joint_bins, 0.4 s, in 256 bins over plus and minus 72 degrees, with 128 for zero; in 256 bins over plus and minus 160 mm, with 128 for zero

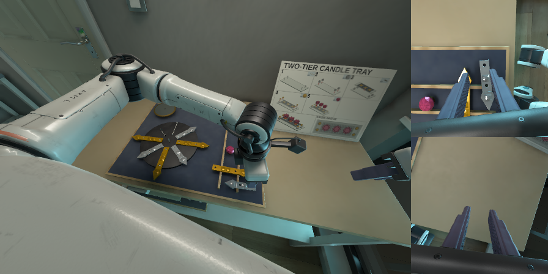R joints 87 68 -75 126 -101 93 34, 437 -291 177, 32 -4 -95, 36 -92 16, 35. L joints 86 18 -94 113 -102 77 26, 368 -33 75, 10 -19 -98, -94 -34 -3, 39. Torso joints 302. Base. Head 23 50. Camera 140 30 506, 58 25 -77, 39 -92 0

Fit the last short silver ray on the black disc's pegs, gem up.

128 128 128 128 128 128 128 69 125 125 127 125 127 126 125 78 128 128 128 128 128 128
